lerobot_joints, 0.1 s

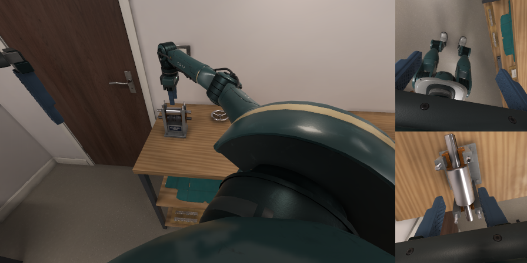R joints 75 49 -52 45 -116 101 140, 549 -524 209, 0 -1 -100, -51 86 -1, 49. L joints 129 9 -90 88 -52 97 -99, 351 -32 445, 0 0 -100, 0 -100 0, 110. Torso joints 494. Base. Head -54 41. Camera 78 -68 570, 44 -61 -66, -81 -58 0
{"right_j1.pos": 75.4, "right_j2.pos": 49.4, "right_j3.pos": -52.5, "right_j4.pos": 45.2, "right_j5.pos": -116.1, "right_j6.pos": 101.1, "right_j7.pos": 139.6, "right_grip.pos": 45, "left_j1.pos": 129.0, "left_j2.pos": 9.2, "left_j3.pos": -90.0, "left_j4.pos": 88.0, "left_j5.pos": -51.5, "left_j6.pos": 96.9, "left_j7.pos": -98.7, "left_grip.pos": 100, "t1.pos": 494.1, "forward.pos": 0.0, "left.pos": 0.0, "turn_left.pos": 0.0, "pan.pos": -54.3, "tilt.pos": 41.3}

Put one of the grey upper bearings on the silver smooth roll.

{"right_j1.pos": 75.8, "right_j2.pos": 49.4, "right_j3.pos": -52.5, "right_j4.pos": 45.3, "right_j5.pos": -116.1, "right_j6.pos": 101.6, "right_j7.pos": 139.6, "right_grip.pos": 45, "left_j1.pos": 129.0, "left_j2.pos": 9.2, "left_j3.pos": -90.0, "left_j4.pos": 88.0, "left_j5.pos": -51.5, "left_j6.pos": 96.9, "left_j7.pos": -98.7, "left_grip.pos": 100, "t1.pos": 494.1, "forward.pos": 0.0, "left.pos": -0.1, "turn_left.pos": 0.0, "pan.pos": -54.2, "tilt.pos": 41.3}
